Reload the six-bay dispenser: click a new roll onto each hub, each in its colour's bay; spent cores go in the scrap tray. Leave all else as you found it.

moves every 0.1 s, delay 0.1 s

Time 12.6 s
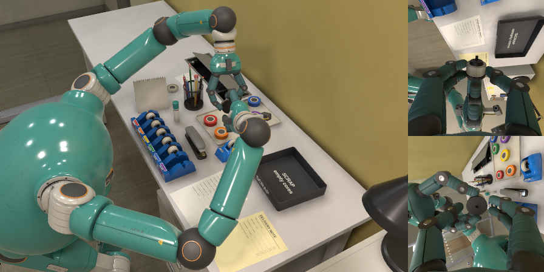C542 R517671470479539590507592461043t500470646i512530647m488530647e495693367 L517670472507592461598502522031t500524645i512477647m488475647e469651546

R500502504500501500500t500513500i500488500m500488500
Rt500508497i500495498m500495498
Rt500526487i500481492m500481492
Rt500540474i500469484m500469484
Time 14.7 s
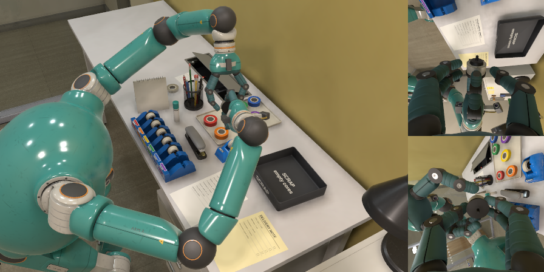C542 R517672471480539590507592461025t500480644i512522646m488522646e496694368 L517670472507592461598502522050t500534645i512467647m488467647e469651546

R505498483498500500500 L501493508501497501500
R508503474494500500500 L504497516501493503500
R512513469490501499500 L509507524502488505500t500504500i500495500m500496500
R515526467485501498500 L515521532504483508500
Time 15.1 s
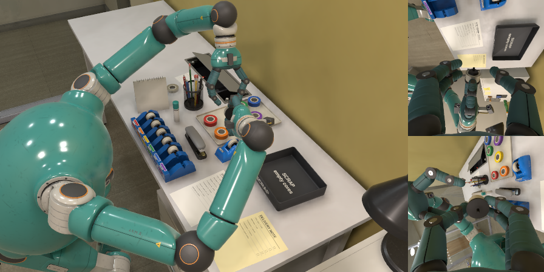C542 R520673462480544587507590456025t500480644i512522646m488522646e494692365 L518669477507592462596505529050t500534645i512467647m488467647e468650546

R517535466481501499500 L518531536505479509500
R518536465480502499500 L520534537505477509500t500502500e497508511
R518535463480502498500 L520535538506476509500
R518533462480502497500 L519535538506476508500
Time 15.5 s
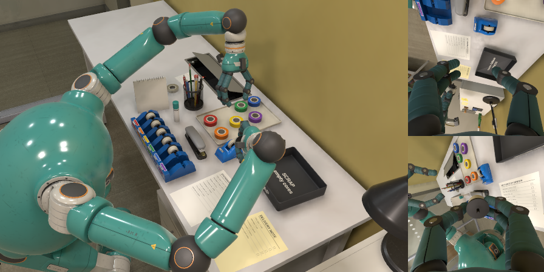C542 R527688447483567572508574433025t500480644i512522646m488522646e492689359 L527682493505595471580513558058t500538645i512463647m488463647e467653551

R519531460479502497500t500541473i500463481m500463481 L520536538506476507500
R520528459480502497500 L520535538506476507500
R520526457480503497500 L520535539506475506500
R519524456480503497500 L520534539506475505500
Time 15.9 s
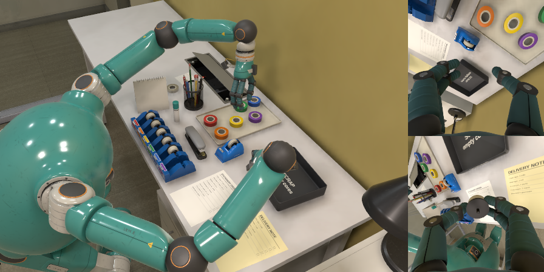C542 R536702428489586550508551414025t500480644i512522646m488522646e491686357 L535697510503598481552515584058t500538645i512463647m488463647e468658554

R520521454480503497500 L520534540506475505500
R520518454480503497500e498486498 L520534539507475505500
R520515453481503496500e496484496 L520534539507475504500
R520512454482503496500e497488498 L520533538507476502500
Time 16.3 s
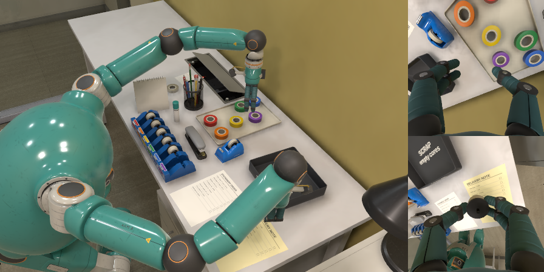C542 R545711407495597522505522403025t500480644i512522646m488522646e490682356 L544713528501600491515509599058t500538645i512463647m488463647e471664553

R517510461484502497500 L517532533506479502500
R513507471487502498500 L513532526505483502500
R508503483492501498500 L509524516503489500500
R503501493 L504515507
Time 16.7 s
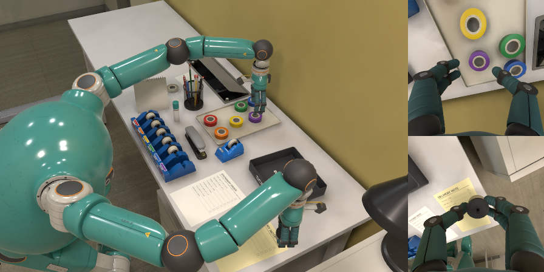C542 R552714391499600501503501400025t500480644i512522646m488522646e489678356 L551726541499600499485501599058t500538645i512463647m488463647e476671548

L501508502501499500500
L500503500
hold
hold
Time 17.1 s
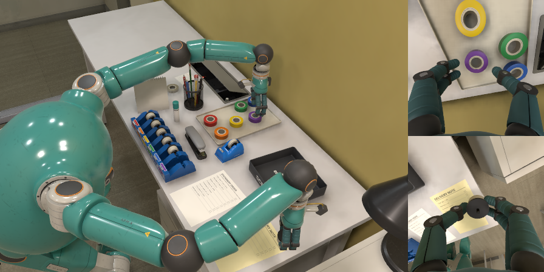C542 R552715390500600500503500400025t500480644i512522646m488522646e489678356 L551729542500600500483500599058t500538645i512463647m488463647e477673547

hold
hold
L500505500
L500511501
L500518501
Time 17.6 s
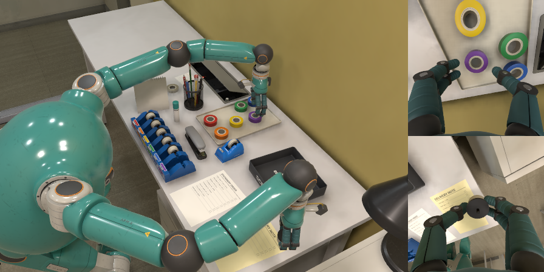C542 R552714390500600500503500400025t500480644i512522646m488522646e489678356 L551730542500600500483500599058t500538645i512463647m488463647e477674547

L500521501
L501517500
L500510500t500496500i500504500m500505500
L500505499t500488500i500512500m500512500
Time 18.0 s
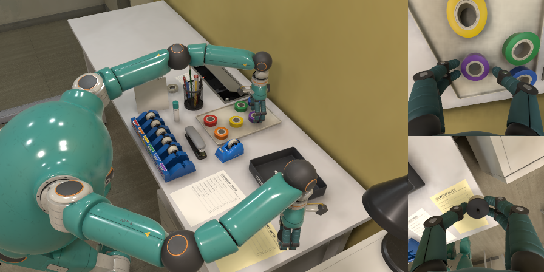C542 R552715391500600500503500400025t500480644i512522646m488522646e489678356 L552738542499600500484500599058t500538645i512463647m488463647e477677548

L500503500t500488500i500512500m500513500
Li500513499m500509499
Lt500496499i500502499m500503499
Lt500489497i500506498m500507497
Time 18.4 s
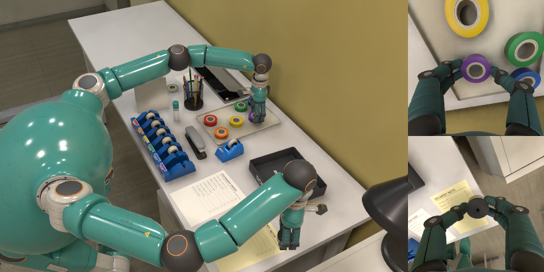C542 R552714390500600500503500400025t500480644i512522646m488522646e489678356 L552739542500600500484500599048t500533646i512468647m488469647e477678548

Lt500483495i500510497m500512497
Lt500483495i500512497m500513497
Li500513497m500514497
Lt500484496
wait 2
Rt500541474 L500495500
L500488499
L498479494497503499500
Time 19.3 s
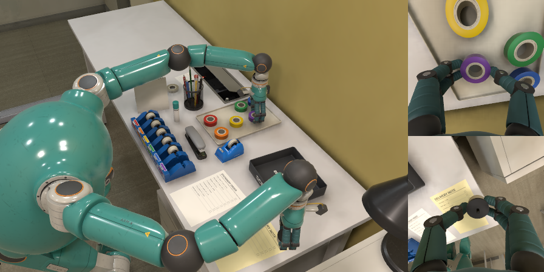C542 R552715391500600500503500400025t500480644i512522646m488522646e489678356 L552738542500600500484500599046t500532645i512469647m488469647e477678548

L495474487493507497500
L489476475487514494500
L484479463481521492500
L481480457478524489500
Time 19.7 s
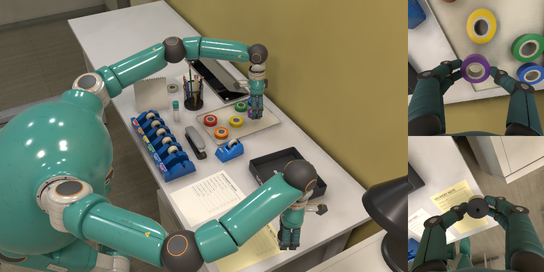C542 R552714390500600500503500400025t500480644i512522646m488522646e489678356 L548728534505599485500515599046t500532645i512469647m488469647e473673554

L480478455476525486500
L479475456476525483500
L478471458477524481500
L478467461478522480500
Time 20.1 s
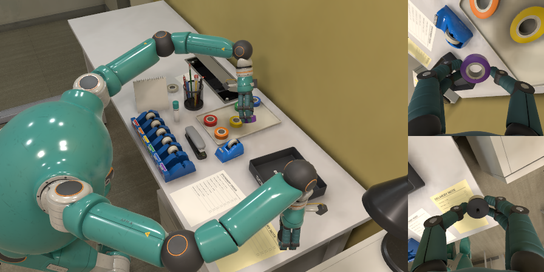C542 R552714391500600500503500400025t500480644i512522646m488522646e489678356 L539718514513586450541541581046t500532645i512469647m488469647e462674567

L478464465479521478500e479504518
L478461469480518476500
L477458472480516475500
L477456476480514474500
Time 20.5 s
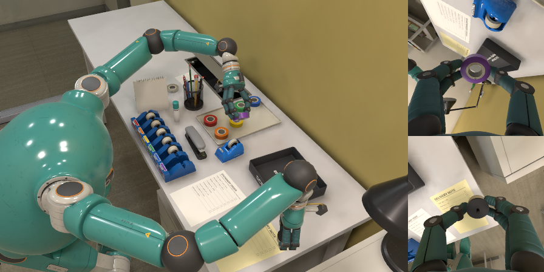C542 R552715390500600500503500400025t500480644i512522646m488522646e490678356 L530701498519560423576541551046t500532645i512469647m488469647e453677575

L476456479481512474500
L476455483482510473500
L477457486483508474500
L483466486487505479500
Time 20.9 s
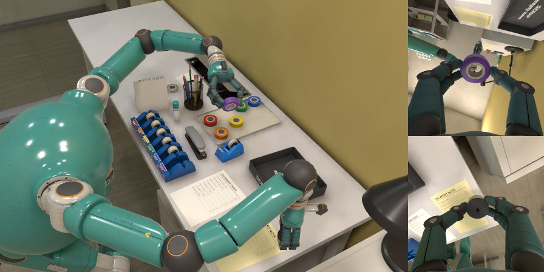C542 R552714390500600500503500400025t500480644i512522646m488522646e490678356 L519680489522528406595517528046t500532645i512469647m488469647e444680581

L490477485491503485500
L496488487494502492500
L499496490
hold
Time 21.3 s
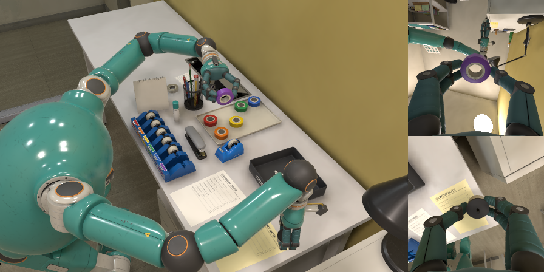C542 R552715390500600500503500400025t500480644i512522646m488522646e490678356 L515671483522512403597502523046t500532645i512469647m488469647e442683582

hold
Rt500541475m500462480 L501501500
hold
hold
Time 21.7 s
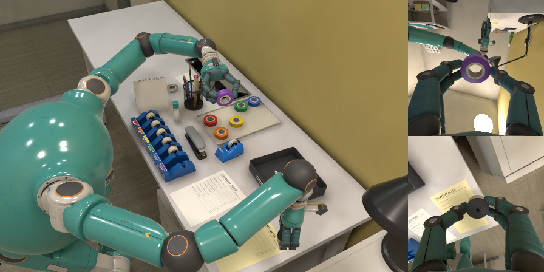C542 R552714391500600500503500400025t500480644i512522646m488522646e490678356 L515671482522512403597503522046t500532645i512469647m488469647e443684582

hold
B500500501
B500501503
B500501505
B500500507
B499500510
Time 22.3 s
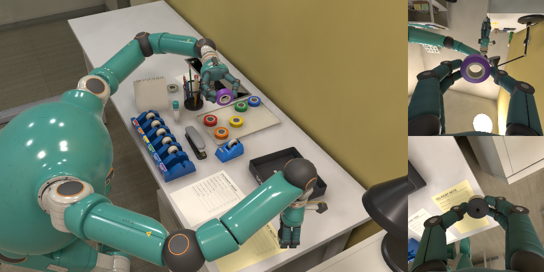C542 R553714392500600500504500400025t500480644i512522646m488522646e490678357 L515671484523512403597503523046t500532645i512469647m488469647e442684583

B499501512
B500502514
B500501515
B500501516
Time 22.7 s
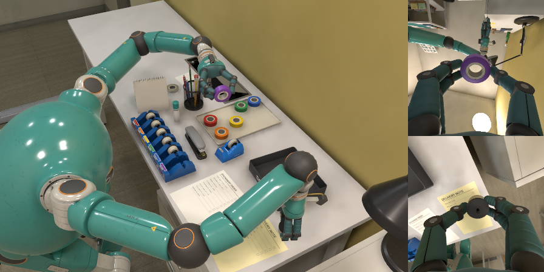C542 R554714398500600500507500400025t500480644i512522646m488522646e493678361 L513671489526512404596502527046t500532645i512469647m488469647e437684585

B500501516
B500501516
B500501516
B499502515
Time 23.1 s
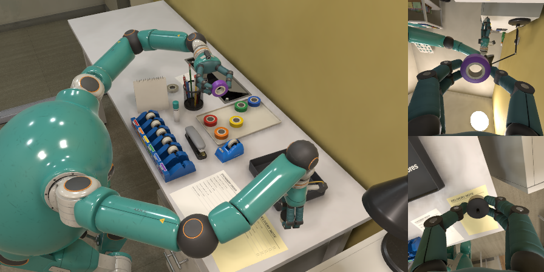C542 R557714407500600500512500401025t500480644i512522646m488522646e497678367 L511671495531512406595503531046t500532645i512469647m488469647e430684588

B499502514
B500501512
B500500510
B500500508
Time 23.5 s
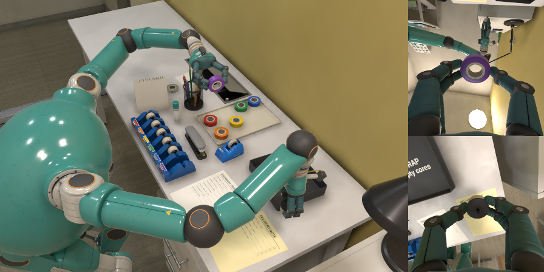C542 R558714415500600500516500401025t500480644i512522646m488522646e501678372 L509671501535512407593502535046t500532645i512469647m488469647e424684590

B500500505
hold
B500501501
B500501503
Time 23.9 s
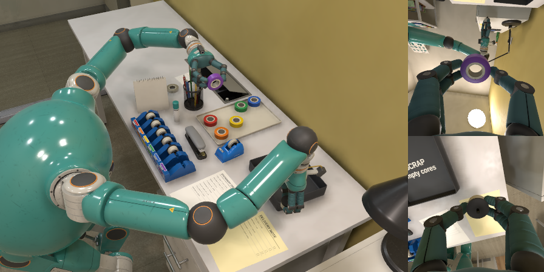C542 R559714418500600500518500402025t500480644i512522646m488522646e502678374 L508671503536512408593503537046t500532645i512469647m488469647e422684591

B500500506
B500500509
B500501511
B500501512
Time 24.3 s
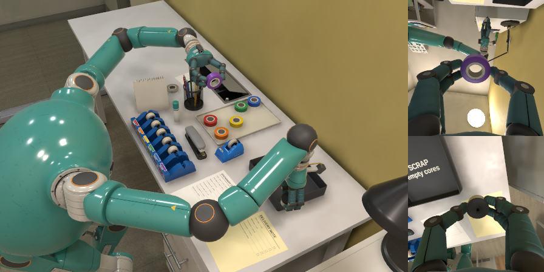C542 R559714421500600500520500402025t500480644i512522646m488522646e503678376 L507671505538512408592503539046t500532645i512469647m488469647e419684592

B500501514
B499501515
B499501516
B500502516
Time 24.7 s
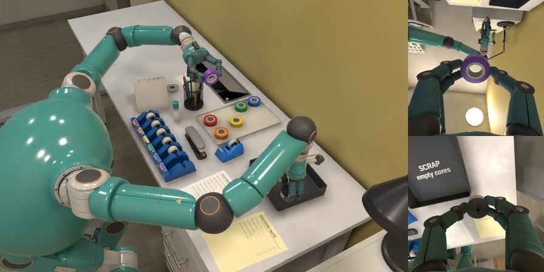C542 R560715429500600500524500403025t500480644i512522646m488522646e506678382 L505671511542512410591503542046t500532645i512469647m488469647e413684593

B500502516
B500501516
B500501515
B500501513
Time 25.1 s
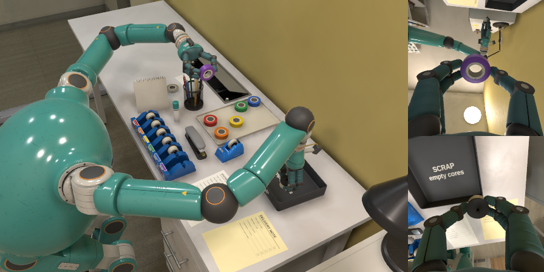C542 R561715438500600500528500404025t500480644i512522646m488522646e509678388 L501672518546512412588503547046t500532645i512469647m488469647e406684595

B500501511
B500501510
B500500507
B500500504
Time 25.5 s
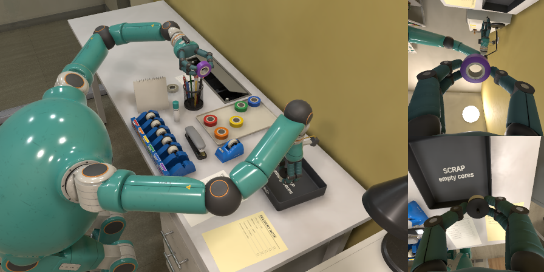C542 R561714445500600500532500405025t500480644i512522646m488522646e511678393 L498671522549512414587503550046t500532645i512469647m488469647e401684596

hold
B499500503
Rt500540476i500463480m500462479 B499501506
B500501510
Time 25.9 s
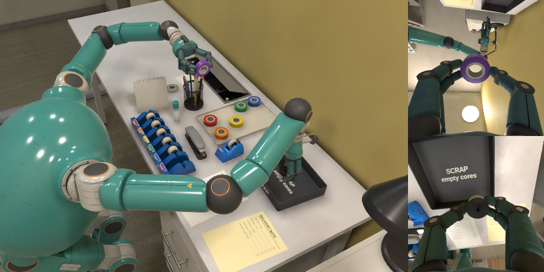C542 R561715447500600500533500406025t500480644i512522646m488522646e511678394 L498672523550512414586503551046t500532645i512469647m488469647e399684596

B500501513
B500501515
B500501515
B500501513
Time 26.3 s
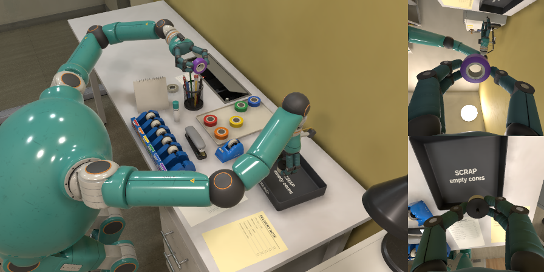C542 R561715454500600500536500407025t500479645i512522646m488522646e513678399 L495672528553512416584503554046t500532645i512469647m488469647e393684597

B500501510
B500501507
hold
hold
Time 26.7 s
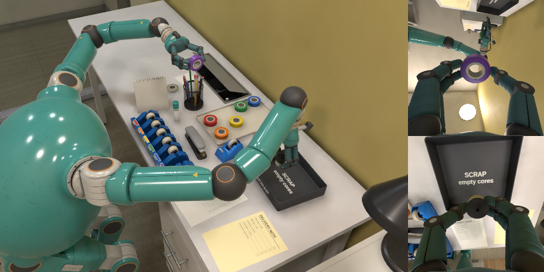C542 R560715460500600500539500408025t500479645i512522646m488522646e515678404 L492671532556512418582503557046t500532645i512469647m488469647e388684598

hold
R507503496
R516508492
R525514487
